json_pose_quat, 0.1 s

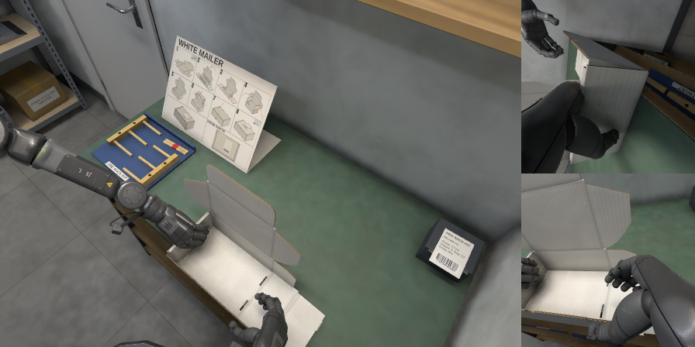R 453 -232 99, 6 73 -68, 99 -10 -2, 64, tips 15 7 125, 21 87 125, 4 87 125, -12 88 122, -28 89 109. L 529 21 33, 56 -13 -82, 27 96 4, 4, tips 15 -37 123, 21 -58 125, 5 -54 125, -12 -52 120, -28 -53 109. Base. Camera 332 -366 862, 46 38 -81, 64 -77 0
{"right": {"position": [0.453, -0.232, 0.099], "rotation": [0.275, -0.684, -0.610, -0.290], "gripper": 0.064, "thumb": [0.015, 0.007, 0.125], "index": [0.021, 0.087, 0.125], "middle": [0.004, 0.087, 0.125], "ring": [-0.012, 0.088, 0.122], "little": [-0.028, 0.089, 0.109]}, "left": {"position": [0.529, 0.021, 0.033], "rotation": [0.301, 0.134, 0.944, -0.024], "gripper": 0.004, "thumb": [0.015, -0.037, 0.123], "index": [0.021, -0.058, 0.125], "middle": [0.005, -0.054, 0.125], "ring": [-0.012, -0.052, 0.120], "little": [-0.028, -0.053, 0.109]}, "base": [0.000, 0.000, 0.000]}

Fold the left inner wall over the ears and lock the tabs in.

{"right": {"position": [0.454, -0.226, 0.078], "rotation": [0.275, -0.684, -0.610, -0.289], "gripper": 0.065, "middle": [0.004, 0.088, 0.125], "ring": [-0.012, 0.087, 0.122]}, "left": {"position": [0.530, 0.036, 0.025], "rotation": [0.300, 0.156, 0.941, -0.029], "gripper": 0.000, "thumb": [0.017, -0.055, 0.116], "index": [0.020, -0.047, 0.121], "middle": [0.005, -0.047, 0.122], "ring": [-0.012, -0.052, 0.121]}}
